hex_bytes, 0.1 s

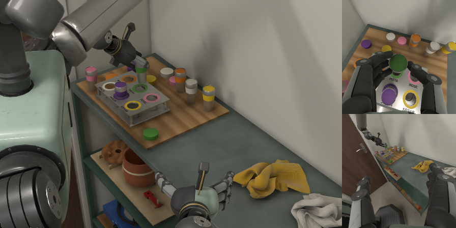R 31 804 883, 3 30 95, 99 13 -7, 126, tips 0 -75 145, 23 74 147, 0 74 147, -23 74 147. L -127 956 1648, 46 70 54, 75 2 -67, 37, tips 0 26 145, 23 -22 146, 0 -28 147, -23 -22 146. Base. Camera 1122, -1 58 81, 100 2 0

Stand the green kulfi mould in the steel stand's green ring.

8008008008008008000008008008008008008008008008008008008007E97F5804800800800D43800800800800800800800800800800800800800800800
